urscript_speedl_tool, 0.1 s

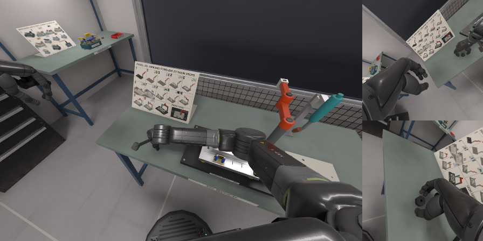R -135 589 376, 0 100 0, -51 0 86, 44, tips 15 17 125, 24 77 125, 7 77 126, -10 40 66, -21 39 59. L -423 246 318, 0 100 0, -44 0 -90, 12, tips 15 -33 125, 24 -60 126, 6 -61 125, -10 -40 66, -22 -39 60. Base. Head -9 47. Camera 617, 0 73 68, 100 0 0

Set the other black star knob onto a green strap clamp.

speedl(in_tool([-0.001, -0.002, 0.005, 0.00, 0.00, 0.00]), a=5) # right
rq_move(138) # right
set_thumb([0.000, 0.000, 0.000]) # right
set_index([0.000, 0.000, 0.000]) # right
set_middle([0.000, 0.000, 0.000]) # right
set_ring([0.000, 0.000, 0.000]) # right
set_little([0.000, 0.000, 0.000]) # right
speedl(in_tool([0.000, 0.000, 0.000, 0.00, 0.00, 0.00]), a=5) # left
rq_move(222) # left
set_thumb([0.000, 0.000, 0.000]) # left
set_index([0.000, 0.000, 0.000]) # left
set_middle([0.000, 0.000, 0.000]) # left
set_ring([0.000, 0.000, 0.000]) # left
set_little([0.000, 0.000, 0.000]) # left
set_base([0.000, 0.000, 0.00])
set_head([0.00, 0.00])
